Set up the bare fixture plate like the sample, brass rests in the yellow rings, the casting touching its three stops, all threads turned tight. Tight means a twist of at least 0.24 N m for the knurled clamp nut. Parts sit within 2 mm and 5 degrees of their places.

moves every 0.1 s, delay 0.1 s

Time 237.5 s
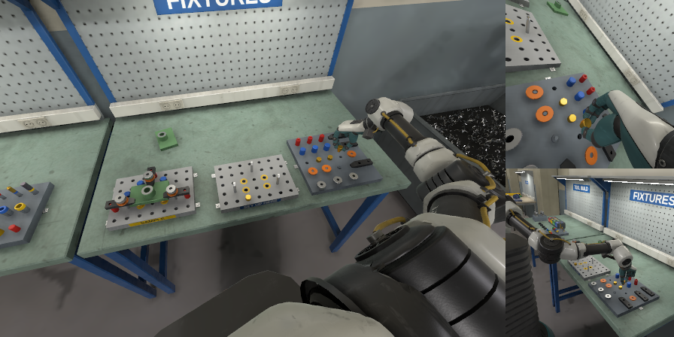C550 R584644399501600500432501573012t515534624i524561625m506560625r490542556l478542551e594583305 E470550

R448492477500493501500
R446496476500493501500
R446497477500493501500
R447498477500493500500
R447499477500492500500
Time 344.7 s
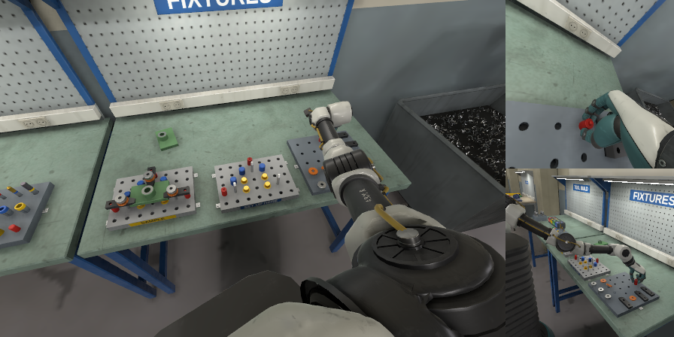C550 R576656427500600500527500596015t515530625i524559626m506561626r490540566l478539559e553595325 E470550

Rt501514496i498496498m500493497r500500497l501501498
hold
Ri499495498r500500497l501501497
Rt501511497m499494498r500500497
R500496497l500500498
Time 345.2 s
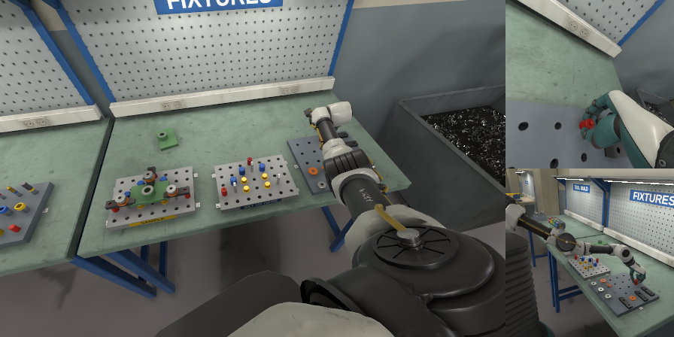C550 R576657427500600500527500596012t515532624i524559625m507561625r490540562l479540556e553594325 E470550

Rr500500497l500500498
hold
R499497497r500500497l500501498
hold
Rr500501498l500501498
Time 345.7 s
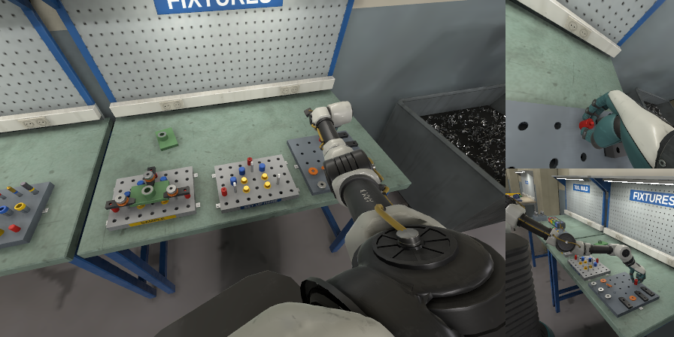C550 R576656427500600500527500596012t515532624i524559625m506560625r490540559l479540553e553595325 E470550

R499494497
R499487497
R498479495t500511497r499501499l500501499
R496471492
R490470485
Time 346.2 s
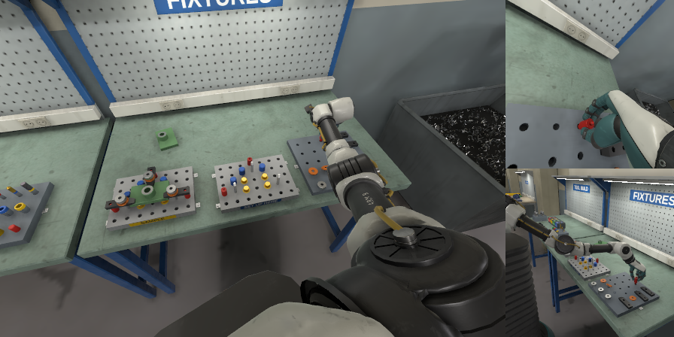C550 R576651426500600500527500596012t515532624i524559625m506560625r490542557l478542551e556596323 E470550

R484475477r500501499
R478482470t501514496i499494498m500492497
R474487464t501515495i499493498m500492496
R469492458
R466496454
